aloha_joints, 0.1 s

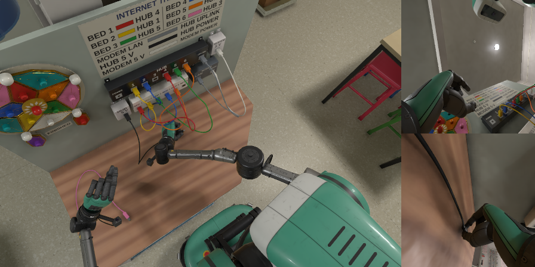R joints 81 -19 -91 32 20 -93 46, 624 -1 14, -6 -73 -68, 100 -8 0, 0, tips 15 36 124, 16 57 126, 7 44 64, -10 41 57, -21 40 52. L joints 60 78 -66 89 43 85 16, 512 311 309, 65 -72 26, 52 17 -84, 17, tips 15 -24 124, 15 -69 126, 7 -43 74, -10 -40 66, -21 -39 59. Torso joints 192. Base. Camera 238 261 1099, 28 -29 -92, -55 -83 9
[1.041, 1.369, -1.156, 1.547, 0.753, 1.478, 0.280, 0.17, 0.015, -0.024, 0.124, 0.015, -0.069, 0.126, 0.007, -0.043, 0.074, -0.010, -0.040, 0.066, -0.021, -0.039, 0.059, 1.420, -0.332, -1.584, 0.561, 0.343, -1.618, 0.801, 0.00, 0.015, 0.036, 0.124, 0.016, 0.057, 0.126, 0.007, 0.044, 0.064, -0.010, 0.041, 0.057, -0.021, 0.040, 0.052, 0.192, 0.000, 0.000, 0.000]

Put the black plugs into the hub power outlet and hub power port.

[1.041, 1.370, -1.156, 1.548, 0.753, 1.478, 0.280, 0.17, 0.015, -0.025, 0.124, 0.015, -0.069, 0.125, 0.007, -0.043, 0.073, -0.010, -0.040, 0.065, -0.021, -0.039, 0.058, 1.433, -0.256, -1.602, 0.741, 0.326, -1.661, 0.789, 0.00, 0.017, 0.048, 0.120, 0.019, 0.042, 0.121, 0.007, 0.045, 0.063, -0.011, 0.042, 0.056, -0.021, 0.041, 0.051, 0.192, 0.000, 0.000, 0.000]
